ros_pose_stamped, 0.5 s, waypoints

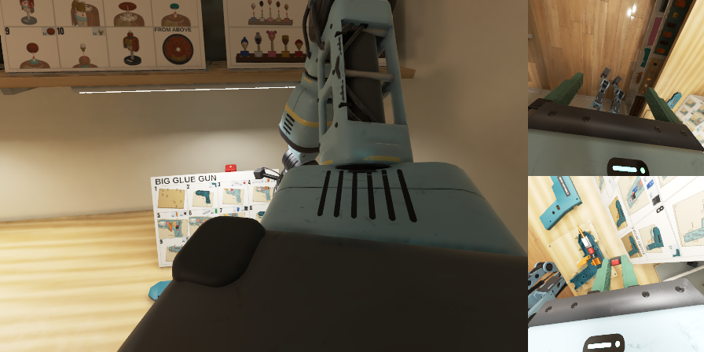R 211 -528 194, 32 8 -94, 22 -97 0, 19. L 456 252 430, 0 -1 -100, 41 -91 0, 110. Base. Head -70 34. Camera 72 -84 661, 28 -78 -55, -94 -34 0
right_pose: {position: {x: 0.2110, y: -0.5275, z: 0.1940}, orientation: {x: -0.979, y: -0.111, z: -0.167, w: 0.021}}
right_gripper: {position: 0.0191}
left_pose: {position: {x: 0.4560, y: 0.2519, z: 0.4295}, orientation: {x: 0.978, y: 0.210, z: 0.000, w: 0.003}}
left_gripper: {position: 0.1100}
base: {forward: 0.0000, left: 0.0000, turn_left: 0.000}
head: {pan: -1.226, tilt: 0.585}

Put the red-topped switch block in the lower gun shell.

right_pose: {position: {x: 0.1858, y: -0.4616, z: 0.1843}, orientation: {x: -0.844, y: -0.509, z: -0.143, w: 0.093}}
right_gripper: {position: 0.0142}
left_pose: {position: {x: 0.4557, y: 0.2519, z: 0.4298}, orientation: {x: 0.978, y: 0.210, z: 0.000, w: 0.003}}
head: {pan: -1.225, tilt: 0.585}
